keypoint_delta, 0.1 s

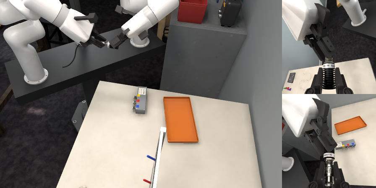R -148 561 735, 75 66 4, -16 25 -95, 17. L -75 565 738, -78 52 -34, 11 65 75, 24. Camera 856, 3 77 64, 100 -4 0

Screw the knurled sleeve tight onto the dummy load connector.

R495522461506462546513470587 L501499499497486486502516521
